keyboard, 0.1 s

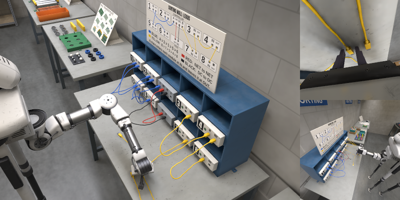R -45 1158 848, -8 86 50, -99 0 -16, 32. Base. Camera 1173, 0 62 78, 100 0 0

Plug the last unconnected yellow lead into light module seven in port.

> x32
